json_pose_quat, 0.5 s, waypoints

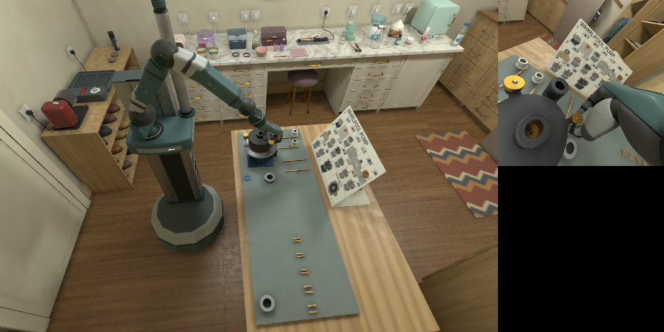R 173 582 1075, 0 0 -100, 22 98 0, 13, tips 17 28 125, 15 66 126, 7 45 69. Base. Camera 985 396 1921, -62 6 -78, 10 99 0
{"arm": {"position": [0.173, 0.582, 1.075], "rotation": [0.000, -0.108, -0.994, 0.001], "gripper": 0.013, "thumb": [0.017, 0.028, 0.125], "index": [0.015, 0.066, 0.126], "middle": [0.007, 0.045, 0.069]}, "base": [0.000, 0.000, 0.000]}

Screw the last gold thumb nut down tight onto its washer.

{"arm": {"rotation": [0.000, -0.109, -0.994, 0.002], "gripper": 0.006, "thumb": [-0.001, 0.033, 0.124], "index": [0.031, 0.061, 0.125], "middle": [0.007, 0.045, 0.068]}}
